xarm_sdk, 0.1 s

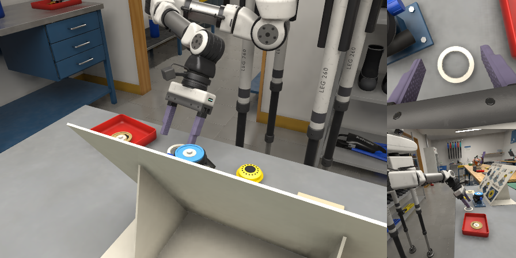R 676 18 53, 54 3 -84, 4 -100 -1, 76. Camera 1105 471 462, -62 -58 -53, -67 74 -3
arm.set_servo_cartesian([676.4, 17.8, 53.1, -179.3, -33.0, 2.1])
arm.set_gripper_position(586)

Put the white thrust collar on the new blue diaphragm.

arm.set_servo_cartesian([675.1, 18.0, 43.8, -179.5, -32.6, 1.9])
